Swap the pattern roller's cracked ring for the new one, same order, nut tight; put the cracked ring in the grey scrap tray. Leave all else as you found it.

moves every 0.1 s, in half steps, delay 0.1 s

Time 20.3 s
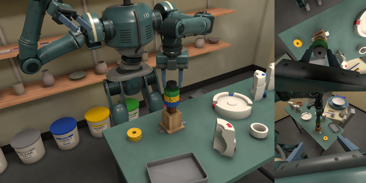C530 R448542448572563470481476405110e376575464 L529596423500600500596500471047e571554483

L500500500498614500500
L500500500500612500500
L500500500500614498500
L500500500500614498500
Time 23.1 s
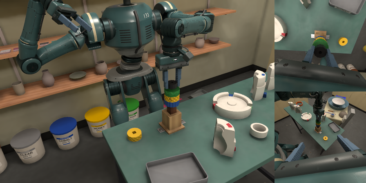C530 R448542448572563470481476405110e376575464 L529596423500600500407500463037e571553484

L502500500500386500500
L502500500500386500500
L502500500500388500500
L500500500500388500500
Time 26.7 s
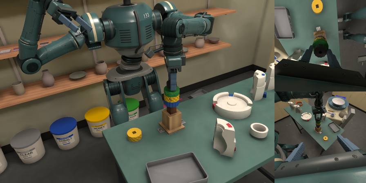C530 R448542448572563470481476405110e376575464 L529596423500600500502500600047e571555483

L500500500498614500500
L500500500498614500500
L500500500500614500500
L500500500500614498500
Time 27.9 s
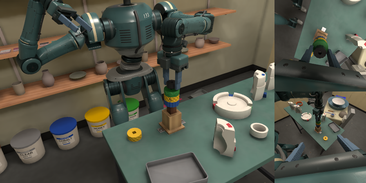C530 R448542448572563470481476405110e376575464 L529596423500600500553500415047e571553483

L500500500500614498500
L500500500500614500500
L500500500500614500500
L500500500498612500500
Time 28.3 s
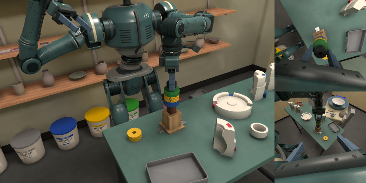C530 R448542448572563470481476405110e376575464 L529596423500600500474500404047e571553483

L500500500498612500500
L500500500500612500500
L500500500500614500500
L500500500500616500500
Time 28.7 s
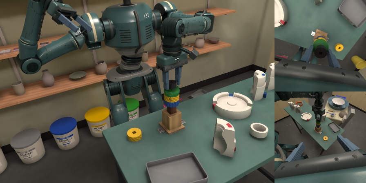C530 R448542448572563470481476405110e376575464 L529596423500600500417500444047e572553484

L500500500500614500500
L500500500500612498500
L500500500498588500500
L500500500500546500500
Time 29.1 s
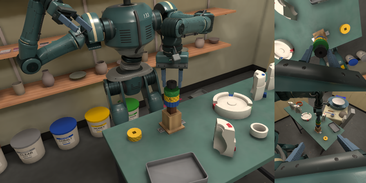C530 R448542448572563470481476405110e376575464 L529596423500600500405500532047e571553483

hold
hold
L500500500500498500484
hold
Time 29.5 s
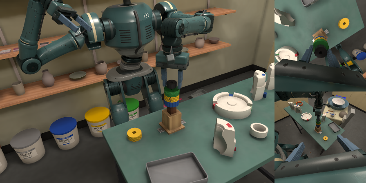C530 R448542448572563470481476405110e376575464 L529596423500600500409500543047e571553483

hold
hold
hold
hold
L500500500500476500500
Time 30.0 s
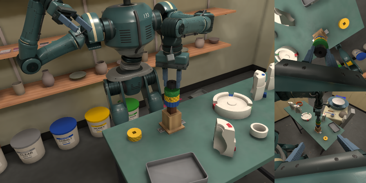C530 R448542448572563470481476405110e376575464 L529596423500600500409500542037e571553483

L500500500500432500500
L500500500500400500500
L500500500500388500500
L502500500500388500500
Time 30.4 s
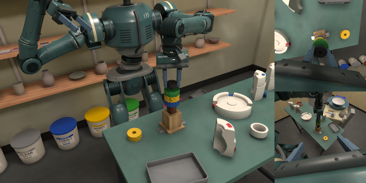C530 R448542448572563470481476405110e376575464 L529596423500600500400500492037e571553483

L502500500500386500500e500506500
L502500498500386500500
L502500498500386500500
L502500500500386500500
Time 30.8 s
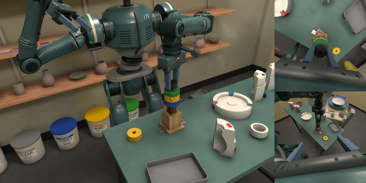C530 R448542448572563470481476405110e375575464 L529596423500600500430500428037e571553483

L502500500500384500500
L502500500500386500500
L500500500500388500500
L500500500500388500500
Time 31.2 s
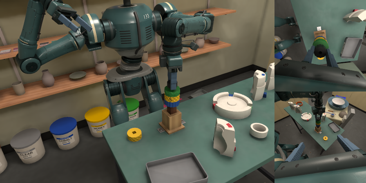C530 R448542448572563470481476405110e375575464 L529596423499600500515500401037e571553484

L500500500500386500500
L502500500502386500500
L502500500502386500500e498506498
L500500500500388498500
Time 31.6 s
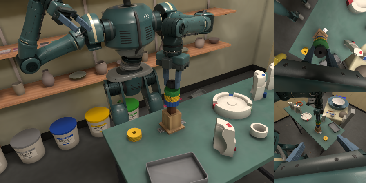C530 R448542448572563470481476405110e375575464 L529596423499600500583501444037e572553484

L500500500500386498500
L500500500500386500500
L500500500502386500500
L500500500502388500500
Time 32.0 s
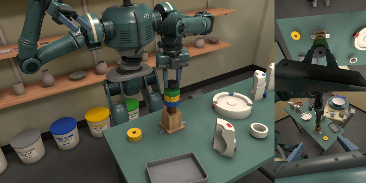C530 R448542448572563470481476405110e376575464 L529596423500600500599500513037e571554484

L500500500500388500500
L500500500500386500500
L500500500500386500500
L500500500502386500500e498504498
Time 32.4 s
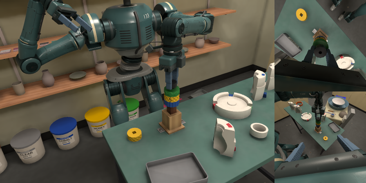C530 R448542448572563470481476405110e376575464 L529596423500600500558500581037e571554484

L500500500500386500500
L500498500500386500500
L500498500500386500500
L500498500500410500500
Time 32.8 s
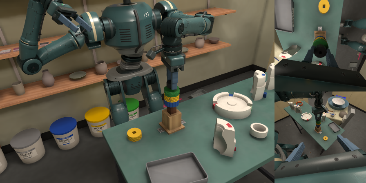C530 R448542448572563470481476405110e377576464 L529596423500600500480500598037e571554483

L500498500500454500500
hold
hold
L500500500500500500510
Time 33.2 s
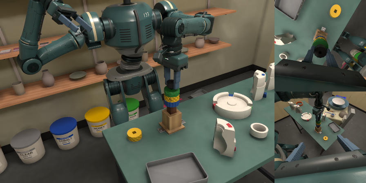C530 R448542448572563470481476405110e377575464 L529596423500600500443500582037e571554483

hold
hold
L500500500
L500500500500508500500
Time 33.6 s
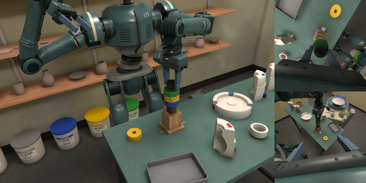C530 R448542448572563470481476405110e377575464 L529596423500600500443500582047e571554483

L500500500500546500500
L500500500500588500500
L500500500500608500500
L500500500498612500500
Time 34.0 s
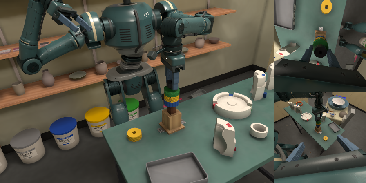C530 R448542448572563470481476405110e377575464 L529596423500600500481500598047e571554483

L500500500498614500500
L500500500500614500500
L500500500500614500500
L500500500500614500500
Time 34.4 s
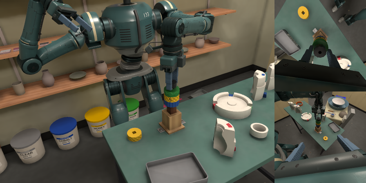C530 R449542448572563470481476405110e377575464 L529596423500600500551500586047e571553483

L500500500498612500500
L500500500498612500500
L500500500500614500500
L500500500500614500500
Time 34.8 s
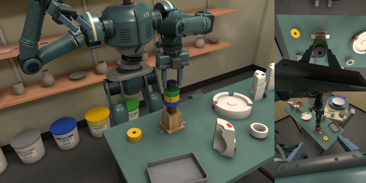C530 R448542448572563470481476405110e377575464 L529596423500600500598500522047e572553484

L500500500500614500500
L502500500498614500500
L500500500498614500500e500508500
L500500500498614500500
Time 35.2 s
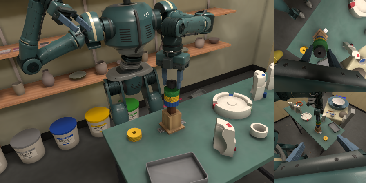C530 R448542448572563470481476405110e377575464 L529596423500600500576500435047e571553484

L500500500500614498500
L500498500500614498500
L500500500500614500500
L500500500500614500500
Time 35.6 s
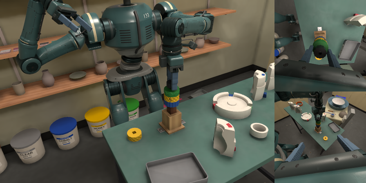C530 R448542448572563470481476405110e376575464 L529596423500600500504500400047e571553483

L500500498500614500500
L500500500500614500500
L500500500500614500500
L500500500498612500500
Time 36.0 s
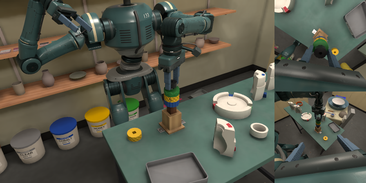C530 R448542448572563470481476405110e376575464 L529596423500600500429500429047e571553483

L500500500498614500500
L500500500500614500500
L500500500500614500500
L500500500500606500500
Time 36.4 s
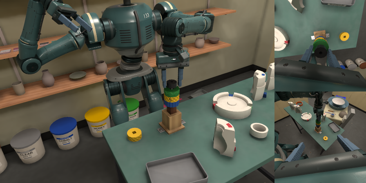C530 R448542448572563470481476405110e376575464 L529596423500600500400500503047e571553484

L500500500500568500500
L500500500500526498500
hold
L500500500500500500484
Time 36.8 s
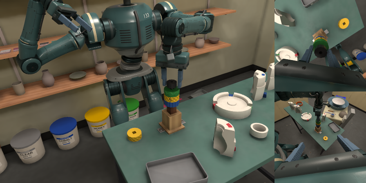C530 R448542448572563470481476405110e376575464 L529596423500600500410500543047e571553483

hold
hold
hold
L500500500500492500500
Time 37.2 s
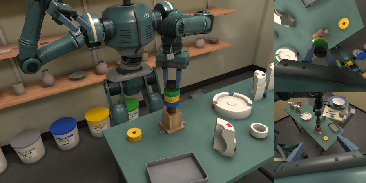C530 R448542448572563470481476405110e376575464 L529595423500600500410500543037e571553483

L500500500500454500500
L500500500500412500500
L502500500500388500500
L502500500500386500500
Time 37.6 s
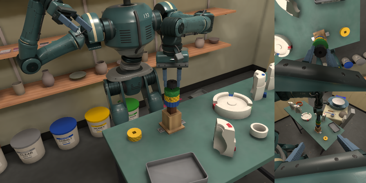C530 R448542448572563470481476405110e376575464 L529595423500600500400500502037e571553483

L502500500500386500500
L500500500500384500500
L500500500500384500500
L502500500500384500500
